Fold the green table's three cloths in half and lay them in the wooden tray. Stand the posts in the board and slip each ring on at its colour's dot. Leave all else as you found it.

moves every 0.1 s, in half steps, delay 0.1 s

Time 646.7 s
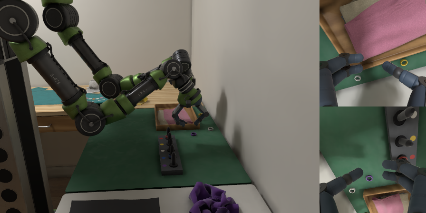C519 R527607498500600499400500508034t500474629i512525631m488525631e434587473 L529607557500600500538500593034t500526629i512475631m488475631e442581557

R518512554502494500500 L547508556500468498500
R516514554500494500500 L549510553502470498500
R516516554500494500500 L550510551501472496500
R516516554500494498500 L550510551501472496500
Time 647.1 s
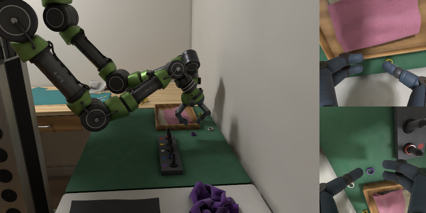C519 R530610507499600500400499504034t500474629i512525631m488525631e438585476 L537608567501600500520500598034t500526629i512475631m488475631e449576560

R516518552 L550510549499474496500
R513518549500496498500 L545514546500476498500
R512520541500496500500 L540516538500478498500
R507524531502496500500 L531520530500484498500
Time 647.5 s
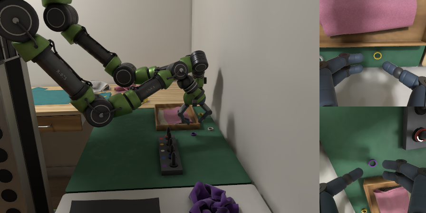C519 R533613516500600499400500502034t500474629i512525631m488525631e440583480 L545611575502600500505500600034t500526629i512475631m488475631e457569563

R505526519 L521522519500490498500
R502528510 L514524510502494498500
R499526504 L507524503
R498520500 L504518499
